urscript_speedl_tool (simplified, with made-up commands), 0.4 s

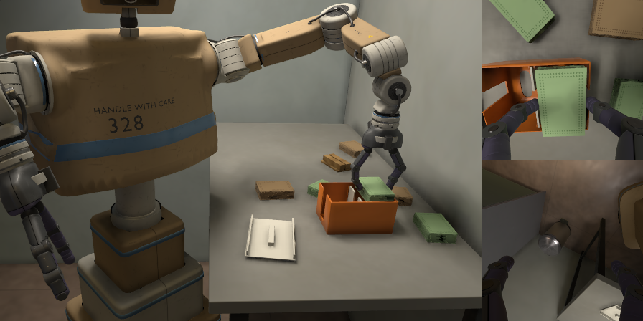R -224 356 461, 40 90 -19, -31 33 89, 126, tips 0 -72 146, 0 72 147. L 336 427 910, 0 100 0, 100 0 8, 56, tips 0 37 146, 0 -36 147. Base. Camera 533, 1 38 92, 100 -3 0

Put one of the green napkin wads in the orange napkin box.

right: speedl(in_tool([0.000, 0.000, 0.000, 0.00, 0.00, 0.00]), a=5)
right: rq_move(0)
right: set_thumb([0.000, 0.000, 0.000])
right: set_index([0.000, 0.000, 0.000])
left: speedl(in_tool([0.000, 0.000, 0.138, 0.00, 0.00, 0.00]), a=5)
left: rq_move(171)
left: set_thumb([0.000, 0.000, 0.000])
left: set_index([0.000, 0.000, 0.000])
set_base([0.000, 0.000, 0.000])
